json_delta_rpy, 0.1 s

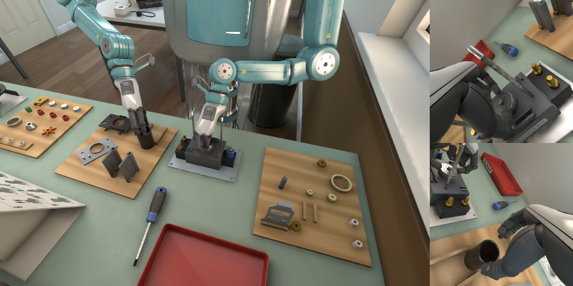R 368 -178 112, 0 0 -100, 86 50 0, 62, tips 15 8 125, 21 85 126, 4 85 125. L 365 34 71, 0 1 -100, -100 4 0, 21, tips 17 -21 107, 17 -70 108, 6 -45 64. Base. Camera 781 182 567, -65 -18 -74, -28 96 1

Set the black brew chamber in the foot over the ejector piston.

{"right": {"position": {"x": 0.0, "y": 0.0, "z": -4.0}, "grip": 0.65}, "left": {"grip": 0.06}}
